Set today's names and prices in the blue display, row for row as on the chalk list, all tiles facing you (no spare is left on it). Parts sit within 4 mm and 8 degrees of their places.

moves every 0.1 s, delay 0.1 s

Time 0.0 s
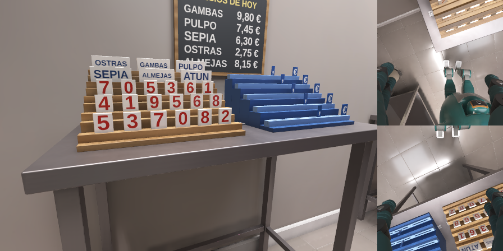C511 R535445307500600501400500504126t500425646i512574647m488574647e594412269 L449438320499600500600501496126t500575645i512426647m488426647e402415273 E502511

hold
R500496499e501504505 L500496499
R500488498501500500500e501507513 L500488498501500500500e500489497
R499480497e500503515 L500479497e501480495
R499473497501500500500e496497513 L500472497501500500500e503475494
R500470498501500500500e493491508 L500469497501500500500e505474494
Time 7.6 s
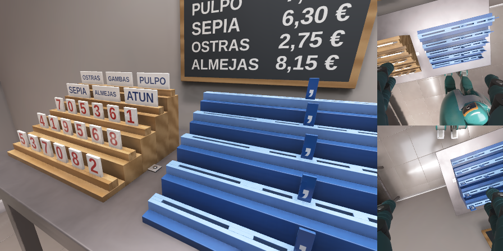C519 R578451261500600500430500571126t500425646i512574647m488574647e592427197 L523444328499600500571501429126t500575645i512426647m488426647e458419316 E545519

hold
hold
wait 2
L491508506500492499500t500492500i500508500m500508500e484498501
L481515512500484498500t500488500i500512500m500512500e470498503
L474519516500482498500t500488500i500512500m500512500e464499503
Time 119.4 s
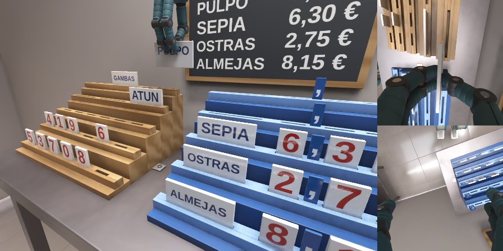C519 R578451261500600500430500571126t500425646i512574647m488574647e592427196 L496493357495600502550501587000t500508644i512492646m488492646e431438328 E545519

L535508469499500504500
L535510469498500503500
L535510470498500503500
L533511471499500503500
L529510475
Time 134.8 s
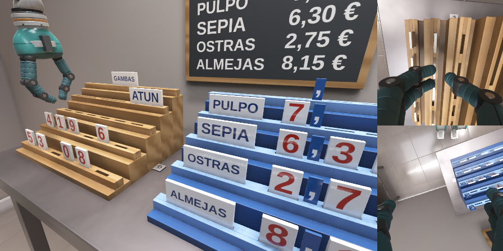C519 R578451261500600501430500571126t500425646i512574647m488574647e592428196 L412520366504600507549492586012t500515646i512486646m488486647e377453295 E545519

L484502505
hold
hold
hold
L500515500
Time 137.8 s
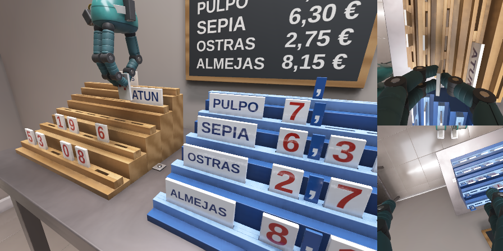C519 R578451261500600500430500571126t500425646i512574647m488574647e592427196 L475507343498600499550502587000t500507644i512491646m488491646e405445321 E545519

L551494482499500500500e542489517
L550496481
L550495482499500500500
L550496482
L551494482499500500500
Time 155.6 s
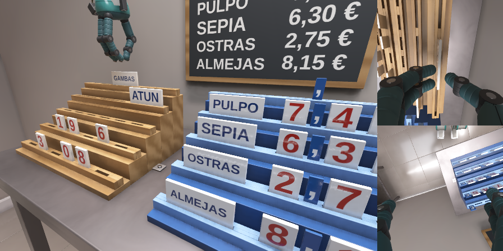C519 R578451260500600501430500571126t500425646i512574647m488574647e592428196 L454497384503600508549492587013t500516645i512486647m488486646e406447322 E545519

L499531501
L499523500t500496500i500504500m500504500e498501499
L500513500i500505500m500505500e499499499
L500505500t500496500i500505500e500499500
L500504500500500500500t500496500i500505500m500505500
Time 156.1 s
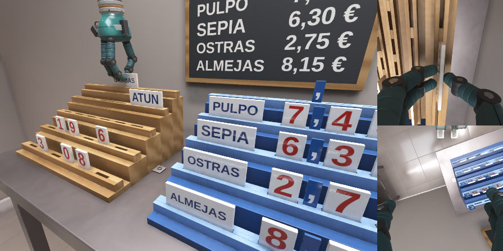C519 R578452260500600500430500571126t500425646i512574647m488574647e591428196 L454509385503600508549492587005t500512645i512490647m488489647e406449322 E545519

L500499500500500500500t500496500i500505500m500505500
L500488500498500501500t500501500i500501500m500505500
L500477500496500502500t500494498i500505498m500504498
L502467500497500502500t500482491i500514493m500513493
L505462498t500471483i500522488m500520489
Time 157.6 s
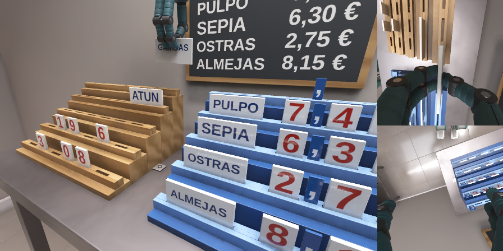C519 R578451261500600500430500571126t500425646i512574647m488574647e592427196 L496490362492600501549503587000t500508644i512493646m488493646e434441329 E545519

L545501476499500502500
L546501475499500502500
L546504475499500502500
L544505477499500502500
L537504480
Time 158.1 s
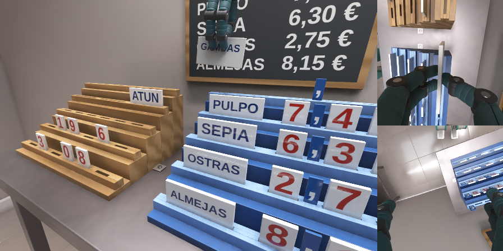C519 R578451261500600500430500571126t500425646i512574647m488574647e592428196 L523492347487599499549507587000t500508644i512493646m488493646e457439328 E545519

L527504485
L514502492
L504501498
hold
hold
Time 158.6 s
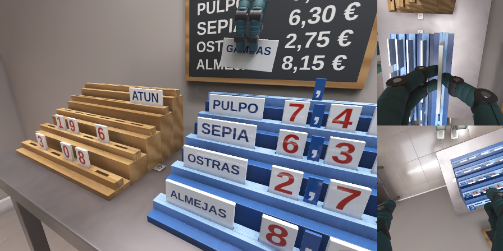C519 R578451261500600501430500571126t500425646i512574647m488574647e592428196 L528493344487599499549507587000t500508644i512493646m488493646e464440327 E545519

L500500500
hold
L500508500
L499522500499500502500
L498528500498500502500
L499522500
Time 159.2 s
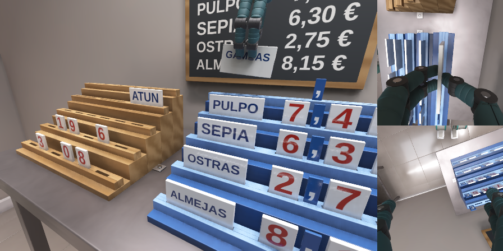C519 R578451261500600500430500571126t500425646i512574647m488574647e592428196 L528500344485599498549509587000t500508644i512493646m488493646e464443328 E545519

L500514500
L500509499
L501506499
L502504499
L502505499499500498500
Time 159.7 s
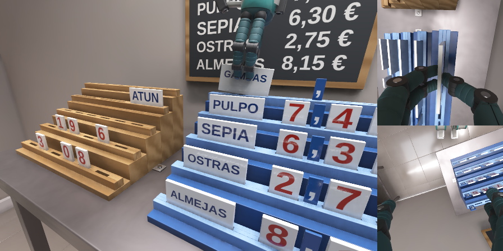C519 R578451261500600501430500571126t500425646i512574647m488574647e592428196 L528505344486599498549509587000t500508644i512493646m488493646e464445329 E545519

L500506500497500495500e492500502
L498506501496500494500e488501503
L497506502497500494500
L498506501498500496500
hold
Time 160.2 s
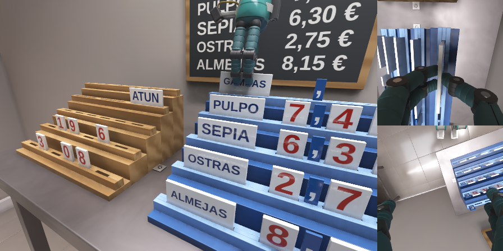C519 R578451261500600500430500571126t500425646i512574647m488574647e592428196 L528509344494600493550509586000t500508644i512493646m488493646e459447331 E545519

hold
hold
L500501500t500485493i500513494m500513494
Lt500499500i500501500m500501500
L500501500t500501500i500499500m500499500
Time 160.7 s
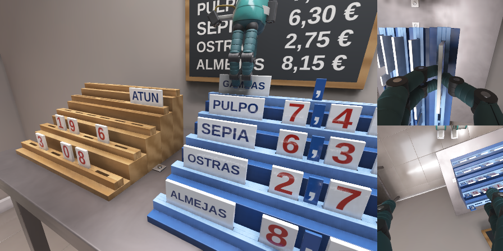C519 R578451261500600501430500571126t500425646i512574647m488574647e592428196 L527509344494600493550509586001t500510645i512492647m488492647e458447331 E545519

Lt500503500i500497500m500497500
Lt500503499i500497499m500497499
Lt500503500i500497500m500497500
Lt500502500
L500498500i500497500m500497500
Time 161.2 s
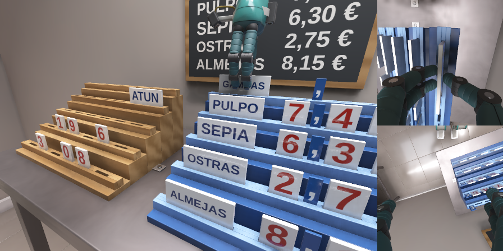C519 R578451261500600500430500571126t500425646i512574647m488574647e592428196 L527509344494600493550509586008t500513645i512488647m488488646e458447331 E545519

L500487500t500502500m500497500
L498475501t500502501i500498500
L487470502501500499500
L474475502
L462489503502500499500
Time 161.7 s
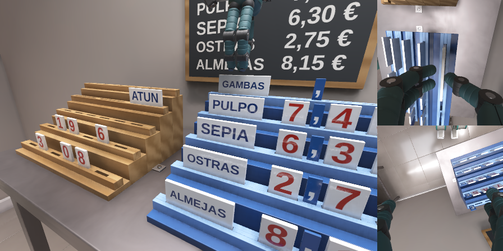C519 R578451260500600501430500571126t500425646i512574647m488574647e592428196 L520497345496600494550507586012t500515646i512486646m488486646e452442330 E545519

L454505505502500499500
L451512506502500499500
L452513506502500499500
L452513505502500499500
L452514505502500499500
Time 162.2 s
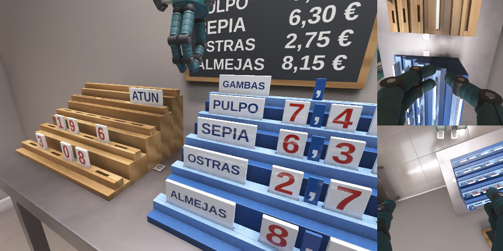C519 R578451261500600501430500571126t500425646i512574647m488574647e592428196 L496503348498600498550503587012t500515646i512486646m488486646e425444329 E545519

L452513505502500499500
L452513505502500499500
L452513505502500499500
L452513505502500499500
L452513505502500499500
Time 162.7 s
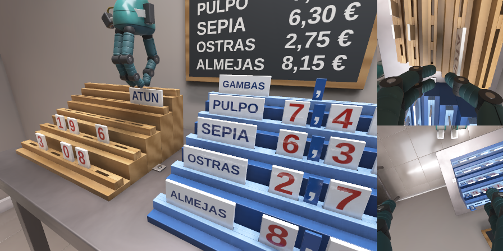C519 R578451261500600501430500571126t500425646i512574647m488574647e592428196 L470510351500600502550498587012t500515646i512486646m488486646e401447319 E545519

L452513506503500499500
L452513506503500499500
L452513505502499499500e470506472
L452513505502499499500
L454513505502500499500
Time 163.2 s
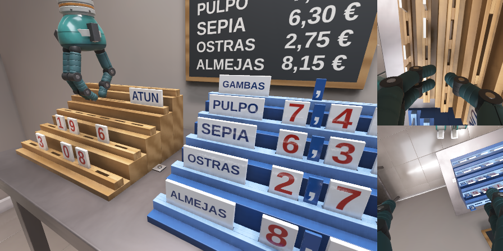C519 R578451261500600501430500571126t500425646i512574647m488574647e592428196 L443517354503600507549493587012t500515646i512486646m488486646e384450303 E545519

L460511504
L470508503
L484505502
L495502501
hold
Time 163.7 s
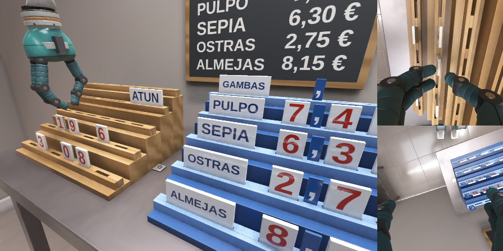C519 R578451261500600500430500571126t500425646i512574647m488574647e592428196 L430521355503600508550492586012t500515646i512486646m488486646e378451296 E545519

hold
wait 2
L500515500
L500529500
L500530500
L500523500501500499500t500495500i500504500m500504500
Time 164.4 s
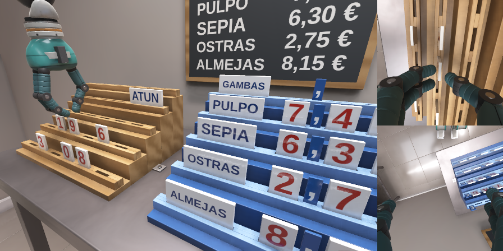C519 R578451261500600500430500571126t500425646i512574647m488574647e592428196 L430530355503600507550492587012t500515646i512486646m488486646e380450298 E545519

L500513500t500494500i500505500
L500505500m500505500
L500501500t500494500i500505500m500505500
L500499500499500501500t500499500i500505500m500505500
L500489500497500502500t500494497i500504498m500504498
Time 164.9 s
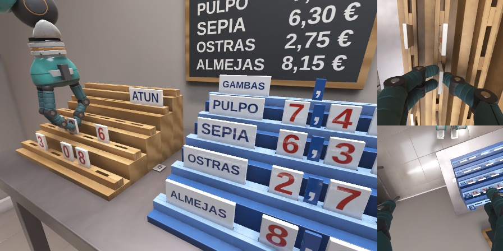C519 R578451261500600501430500571126t500425646i512574647m488574647e592428196 L430534355503600508549492587002t500510646i512491647m488490647e380450299 E545519

L500478501496500502500t500482491i500513494m500512494
L501467501497500502500t500472482i500520488m500520489e499503499
L504461499t500470480i500523487m500523488
L519464496499500500500t500470480i500524486m500523487
L535470493499500500500t500471481i500524487m500524487
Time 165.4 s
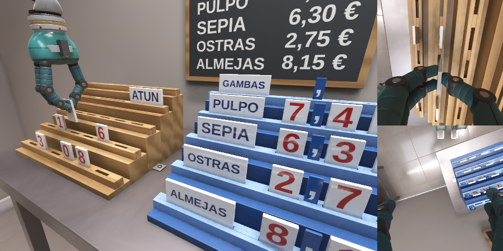C519 R578451260500600501430500571126t500425646i512574647m488574647e592427196 L433516354501600504549496587000t500507645i512492646m488491646e381450299 E545519

L547480491498500501500
L551487491
L552490490498500501500
L552489490
L552489490
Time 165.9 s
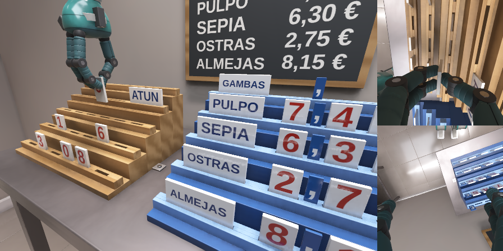C519 R578451261500600500430500571126t500425646i512574647m488574647e592427196 L457509350499600501549500587000t500507645i512492646m488491646e395447314 E545519

L553490490499500500500
L553490490498500500500e541492524
L552490490e543490520
L552489491499500500500
L552492490498500501500
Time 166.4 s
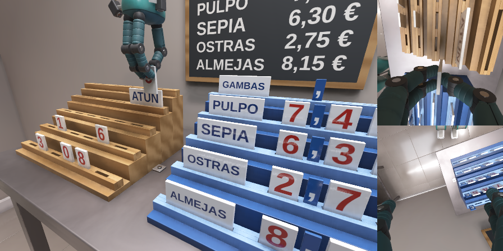C519 R578451261500600500430500571126t500425646i512574647m488574647e592428196 L489503344498600499549502587000t500507645i512492646m488491646e418444326 E545519

L553488490
L551490490499500500500
L552490490
L552489490499501500500
L552490491499500501500e553494497
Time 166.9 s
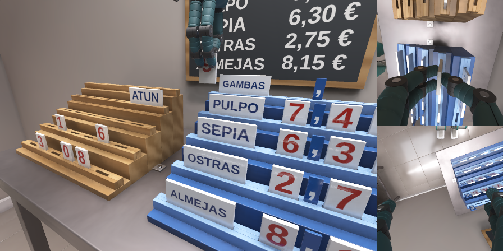C519 R578451261500600500430500571126t500425646i512574647m488574647e592428196 L515498339498600497549504587000t500507645i512492646m488491646e446442330 E545519

L553490491499500501500e554494492
L553491490499500500500
L551492490t500472482
L542497492
L531498494500500500500
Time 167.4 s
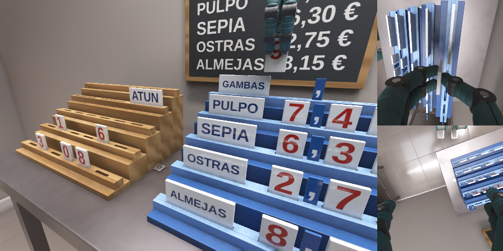C519 R578451261500600500430500571126t500425646i512574647m488574647e592428196 L543493334496600495550507587000t500507645i512492646m488491646e474441324 E545519

L516499497
L505500499
hold
hold
L499515501500499500500
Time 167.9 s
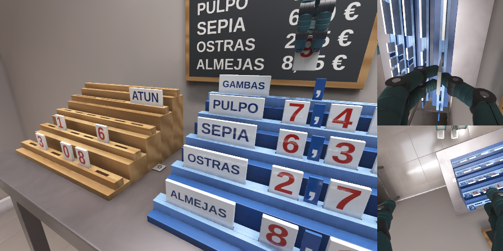C519 R578451261500600501430500571126t500425646i512574647m488574647e592428196 L549493332496600495550507587000t500507645i512492646m488491646e479441322 E545519

L499529502500498500500
L499528502500498500500
L499519501
L500514499
L500512499
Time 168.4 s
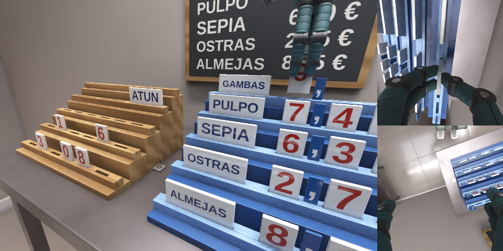C519 R578451261500600501430500571126t500425646i512574647m488574647e592428196 L549505333496600495547507588000t500507645i512492646m488491646e477447325 E545519

L501510500
L500509500
L500506500
hold
L500500500
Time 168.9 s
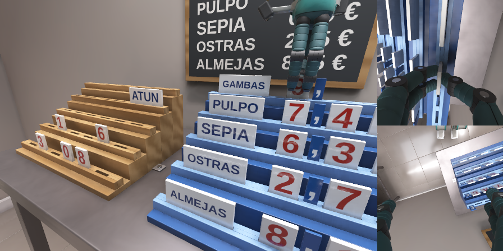C519 R578451261500600501430500571126t500425646i512574647m488574647e592428196 L549509333496600495548506588000t500507645i512492646m488491646e477448325 E545519

hold
Lt500479488i500519491m500519491
L500501500t500492496i500507497m500507497
Lt500501500i500499500m500499500
L500501500t500502500i500498500m500498500
Lt500503500i500497500m500497500
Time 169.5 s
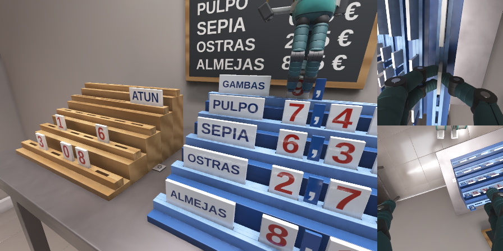C519 R578451261500600501430500571126t500425646i512574647m488574647e592428196 L549509333496600495548506588002t500510645i512490647m488490646e477448325 E545519

Lt500503500i500496500m500496500
Lt500503500
Lt500503500m500498500
L500497500t500503500
L500486500i500499500
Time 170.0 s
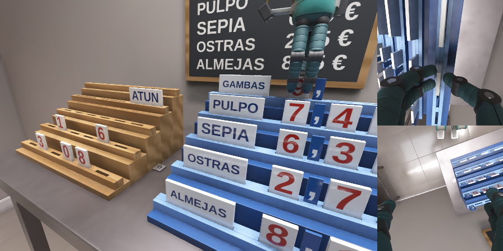C519 R578451261500600500430500571126t500425646i512574647m488574647e592428196 L549509333496600495548507588010t500514645i512486647m488486646e477448325 E545519

L498475500m500499500
L487472500502500499500
L474478499503500499500
L460493499503500499500
L452508499502501499500
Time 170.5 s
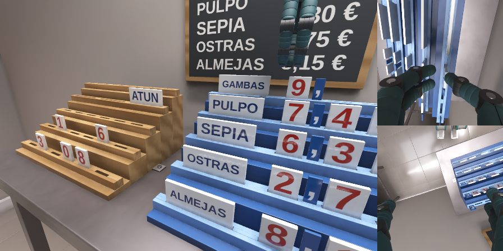C519 R578451261500600501430500571126t500425646i512574647m488574647e592428196 L536499332498600499548502588012t500515645i512486647m488485646e465442327 E545519

L449517500502501499500e446499510
L449518499502500499500e446498505
L449517498503500499500e446502502
L449516499503501499500
L449518499502501499500
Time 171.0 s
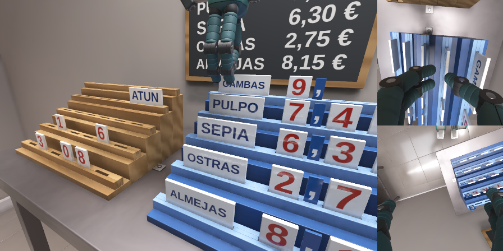C519 R578451260500600501430500571126t500425646i512574647m488574647e592428196 L511507332501600504549496587012t500515645i512486647m488485646e436443330 E545519

L449519499502500499500
L449518499502500499500
L450517499502500499500
L450517499503500499500
L449518499503501499500
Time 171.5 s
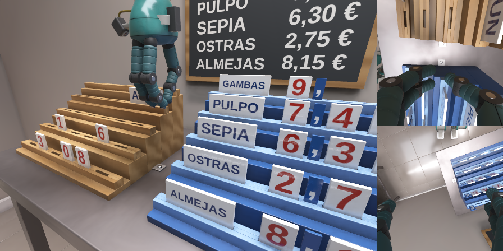C519 R578451261500600501430500571126t500425646i512574647m488574647e592428196 L483517332504600509549491587012t500515645i512486647m488485646e407447322 E545519

L449518499503501499500
L450517499503500498500
L450517499502500498500
L451517499502500499500e462505458
L459514500e472505465
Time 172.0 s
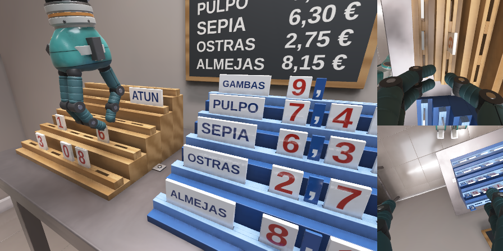C519 R578451261500600501430500571126t500425646i512574647m488574647e592428196 L453527331507599514549484586012t500515645i512486647m488485646e382449302 E545519

L470511500
L484506500
hold
L500500500
hold
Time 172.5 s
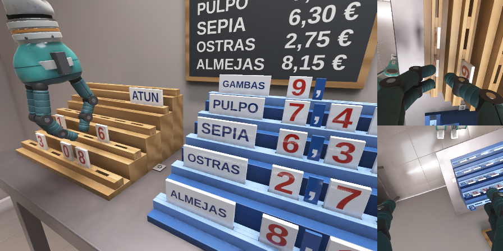C519 R578451261500600500430500571126t500425646i512574647m488574647e592428196 L447529331507599514549485586012t500515645i512486647m488485646e377450294 E545519

L500502500
L500514500
L501527500
L500529500
L499523499t500497500i500504500m500504500
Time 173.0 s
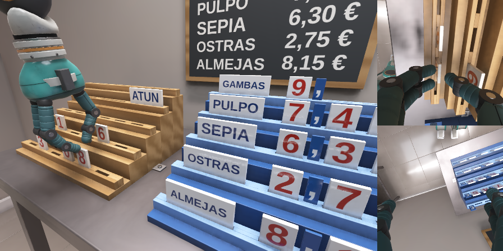C519 R578451261500600500430500571126t500425646i512574647m488574647e592428196 L447540331507599513549485586012t500515645i512486647m488485646e380449298 E545519

L500513499t500496500i500505500
L500506500i500505500m500504500
Lt500496500i500505500m500505500
L500499500t500496500i500505500m500505500
L500489501495500503500t500501500i500501500m500505500
